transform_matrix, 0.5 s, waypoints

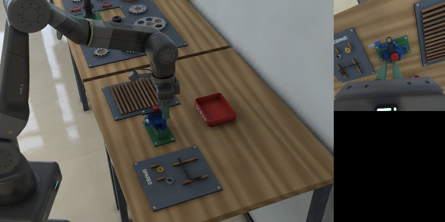R 532 179 83, 0 0 -100, -20 98 0, 15. Base. Camera 662 -853 941, -9 77 -63, 100 8 -5
matrix: -0.980 -0.200 0.002 0.532 -0.200 0.980 -0.002 0.179 -0.001 -0.003 -1.000 0.083; gripper: 0.015
base: 0.000 0.000 0.000

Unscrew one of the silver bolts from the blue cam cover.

matrix: -0.625 0.781 0.002 0.529 0.781 0.625 -0.007 0.172 -0.007 -0.003 -1.000 0.083
